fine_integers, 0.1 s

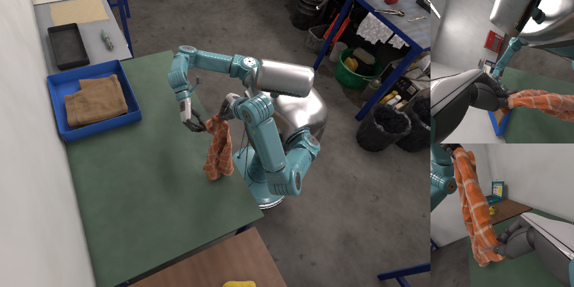R 465 -9 1041, -52 56 -65, 73 69 1, 0, tips 15 36 125, 21 50 125, 5 47 125. L 447 100 1235, 33 -18 -93, 34 94 -6, 0, tips 15 -44 124, 23 -52 126, 6 -45 123. Base. Camera 774 582 1977, -29 -45 -84, -90 43 8
46540,-862,104080,-9090,-21312,-4329,0,1474,3610,12492,2126,4959,12543,469,4740,12541,44705,10002,123546,4686,27329,-1780,0,1493,-4356,12437,2276,-5180,12616,593,-4462,12296,0,0,0

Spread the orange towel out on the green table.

46443,-2732,105355,-10211,-22076,-4464,0,1903,7043,10830,1870,2737,11369,506,3601,11885,44625,10066,123446,4086,27405,-1668,49,1948,-7564,10697,1857,-2750,11330,500,-3770,11883,2,-3,0
